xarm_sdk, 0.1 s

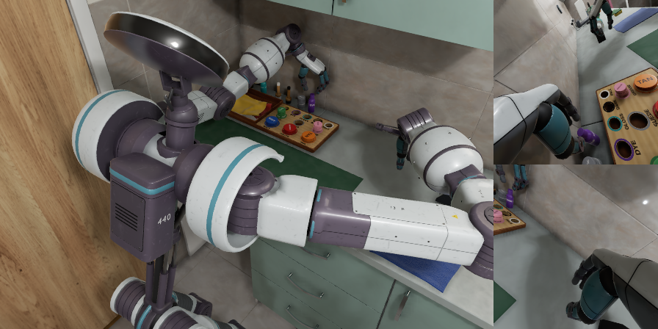R 716 -371 112, 0 0 -100, 100 7 0, 40, tips 21 28 153, 30 88 154, 6 88 155. L 960 111 121, 8 3 -100, -25 97 1, 35, tips 21 -30 153, 30 -85 155, 6 -86 154. Base. Camera -392 -560 1004, 59 46 -66, 58 -81 -5
right.set_servo_cartesian([716.4, -371.5, 112.4, -179.8, 0.2, 94.1])
right.set_gripper_position(285)
right.move_thumb(21.0, 27.8, 153.4)
right.move_index(30.4, 88.0, 154.4)
right.move_middle(5.6, 88.3, 154.7)
left.set_servo_cartesian([959.5, 110.9, 121.3, 179.7, 5.0, -165.7])
left.set_gripper_position(249)
left.move_thumb(21.1, -30.3, 153.0)
left.move_index(29.8, -85.4, 154.9)
left.move_middle(5.6, -85.6, 154.4)
base.move(0.0, 0.0, 0.0)

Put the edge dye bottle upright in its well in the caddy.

right.set_servo_cartesian([716.5, -371.3, 112.3, -179.8, 0.2, 94.1])
right.set_gripper_position(286)
right.move_thumb(21.0, 27.9, 153.4)
right.move_index(30.3, 88.0, 154.3)
left.set_servo_cartesian([961.7, 111.0, 116.3, 179.7, 5.0, -165.6])
left.set_gripper_position(274)
left.move_thumb(21.1, -28.3, 153.0)
left.move_index(29.8, -87.4, 154.9)
left.move_middle(5.6, -87.6, 154.4)
base.move(-0.1, 0.0, 0.0)
